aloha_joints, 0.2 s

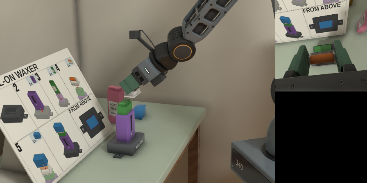R joints 46 5 135 -40 -13 -149, 391 -306 199, 63 -45 -63, -57 -82 1, 49. Torso joints 499. Base. Camera 667 886 569, -23 -92 -31, -97 25 -3
[0.807, 0.085, 2.359, -0.695, -0.232, -2.596, 0.52, 0.499, 0.000, 0.000, 0.000]

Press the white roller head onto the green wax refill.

[0.790, 0.137, 2.300, -0.622, -0.218, -2.656, 0.41, 0.499, 0.000, 0.000, 0.000]
